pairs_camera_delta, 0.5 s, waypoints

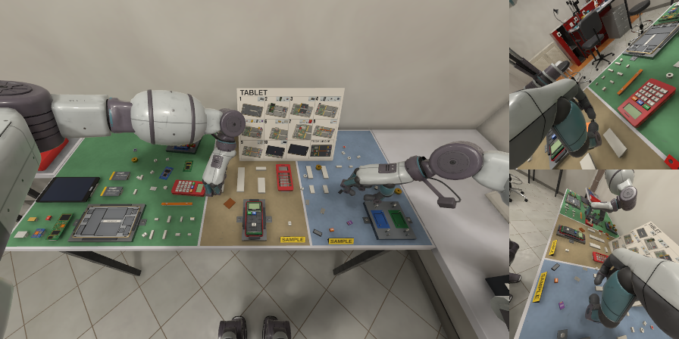R 338 87 624, 0 60 80, -90 -35 26, 12, tips 24 35 133, 26 81 135, 9 54 93. L -133 69 710, 0 60 80, 29 -77 57, 1, tips 24 -41 134, 27 -69 136, 9 -55 82. Base. Head 0 53. Camera 665, 0 -60 -80

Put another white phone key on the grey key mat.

R: position x=-1 y=+0 z=+0 rotation rx=+0.1 ry=+0.0 rz=+0.0 thumb thumb_x=+0 thumb_y=+0 thumb_z=+0 index index_x=+0 index_y=-1 index_z=+0 middle middle_x=+0 middle_y=+0 middle_z=+0 | L: position x=+98 y=+61 z=-46 rotation rx=-0.3 ry=+29.4 rz=+39.1 grip=-1 thumb thumb_x=+1 thumb_y=-5 thumb_z=-2 index index_x=+0 index_y=+4 index_z=-2 middle middle_x=+0 middle_y=+0 middle_z=+1 | base forward=+0 left=+0 turn_left=+0.0
